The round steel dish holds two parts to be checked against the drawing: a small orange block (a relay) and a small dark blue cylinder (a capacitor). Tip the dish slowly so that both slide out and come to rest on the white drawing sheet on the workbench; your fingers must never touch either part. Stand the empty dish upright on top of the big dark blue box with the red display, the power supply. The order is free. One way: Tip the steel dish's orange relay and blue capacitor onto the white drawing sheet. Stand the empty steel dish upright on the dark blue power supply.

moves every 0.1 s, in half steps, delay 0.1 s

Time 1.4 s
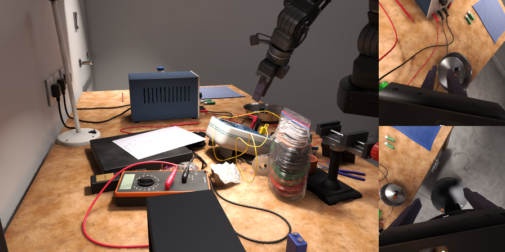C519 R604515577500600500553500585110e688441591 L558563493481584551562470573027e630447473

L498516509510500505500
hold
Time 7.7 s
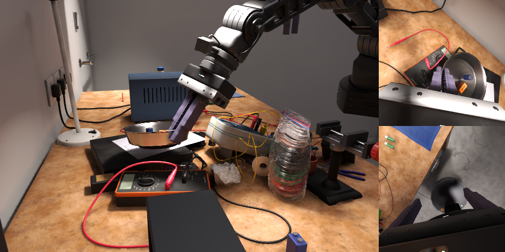C519 R604515577500600500553500585110e688441591 L495559392447581474438484577006e597482459

L501492498496500499500
L500488494489500497500
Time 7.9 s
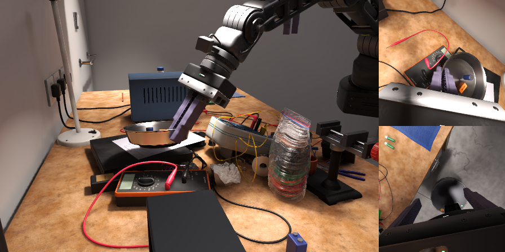C519 R604515578500600500553500585110e688441591 L495559392448581473438485577006e596482459

L499486498482500497500
L501484504480500496500
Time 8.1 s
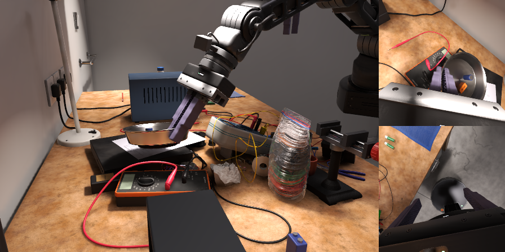C519 R604515577500600500553500585110e688441591 L494558391449580469437490577006e595481462

L502484508477500494500
L502484508477500494500
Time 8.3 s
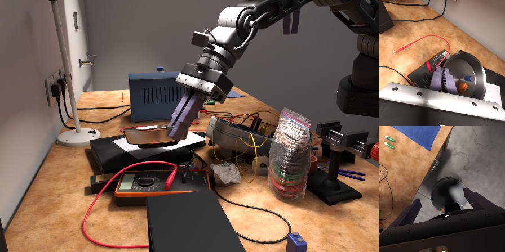C519 R604515578500600500553500585110e688441591 L494557391451578462437498578006e594479466

L500484508477500494500
L501486510477500494500
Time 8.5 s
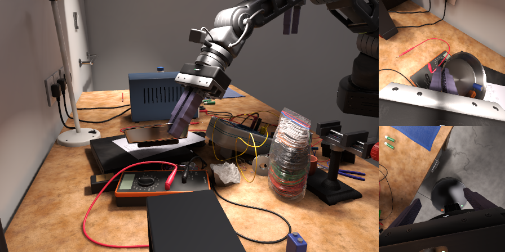C519 R604515578500600500553500585110e688441591 L494555392453576455437507578006e592478470

L500488513477500494500
L500488513477500494500
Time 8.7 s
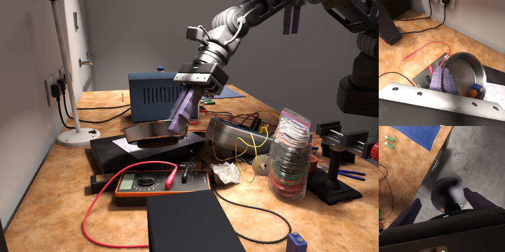C519 R604515577500600500553500585110e688441591 L494554393454572448438516577006e590477476

L500486513477500494500
L498488515477500494500
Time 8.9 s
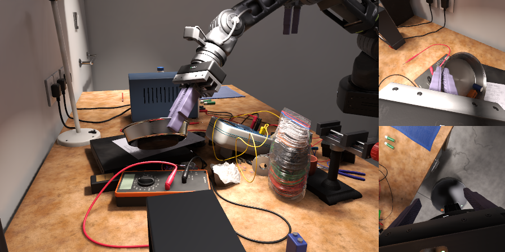C519 R604515578500600500553500585110e688441591 L493553394456568442438524575006e588478481

L499488517477500494500
L499486517477500494500
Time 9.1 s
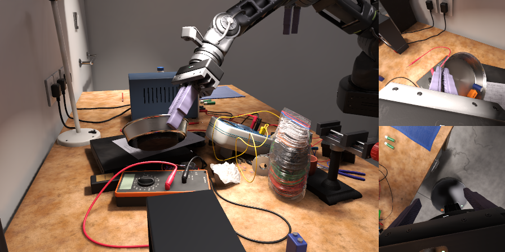C519 R604515578500600500553500585110e688441591 L493553396458564436439532572006e586480488

L499486517477500494500
L497488518477500494500
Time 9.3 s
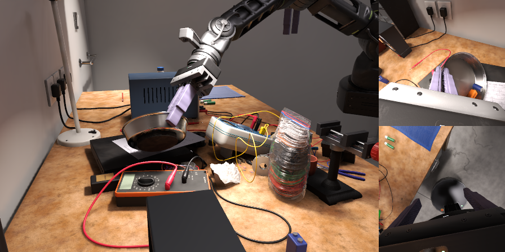C519 R604515578500600500553500585110e688441591 L492551397459559431440540569006e584482494

L498488520477500494500
L500488521477500494500
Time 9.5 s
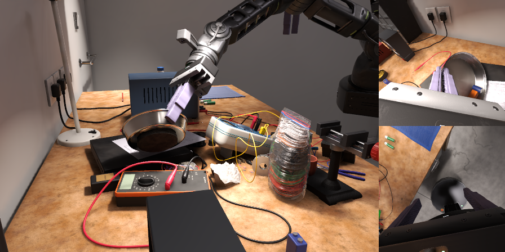C519 R604515578500600500553500585110e688441591 L492550399461554426441547566006e582485500

L498486521477500494500
L498486520477500494500
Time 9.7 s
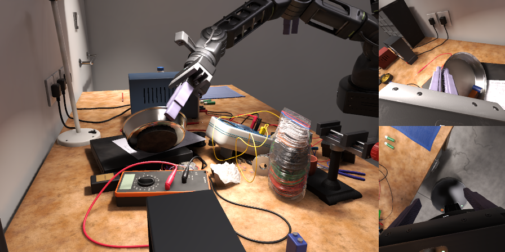C519 R604515578500600500553500585110e688441591 L491549402462548421442554561006e581489506

L497488518480500496500
L499488517484500496500
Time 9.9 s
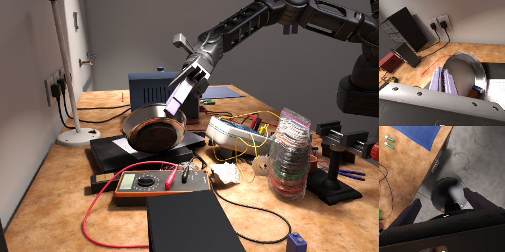C519 R604515578500600500553500585110e688441591 L491548404463542417444560556006e580494510

L499488517486500496500
L500490515486500496500
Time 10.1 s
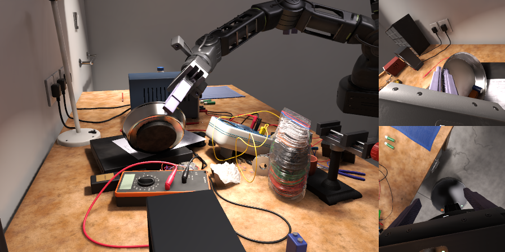C519 R604515578500600500553500585110e688441591 L490547405464538415445564553006e579496513

L500492513487500498500
L500492513487500500500
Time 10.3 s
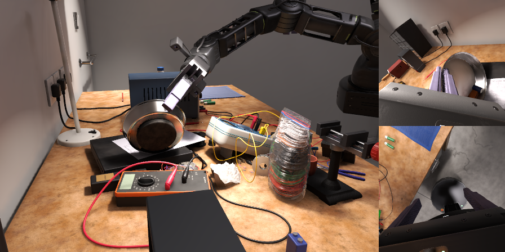C519 R604515578500600500553500585110e688441591 L490547407464535413446568549006e579499515

L500490513489500497500
L499490511489500497500
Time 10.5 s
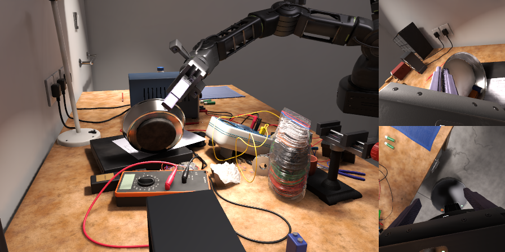C519 R604515578500600500553500585110e688441591 L489547408464531412447571546006e579502517

L500490513489500499500
L500490513489500499500
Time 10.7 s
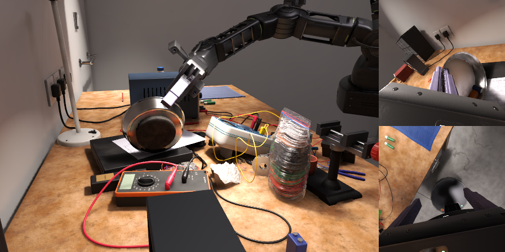C519 R604515578500600500553500585110e688441591 L489546409465528411448573543006e579504519

L500490513489500497500
L500492513489500497500
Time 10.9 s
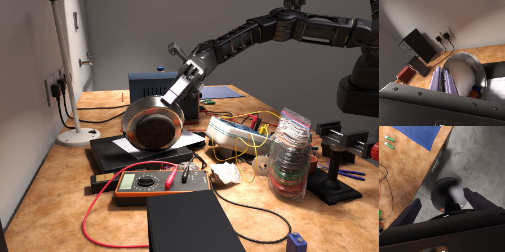C519 R604515578500600500553500585110e688441591 L489545411465524410448575540006e579506520

L500492513487500498500
L500490513487500498500
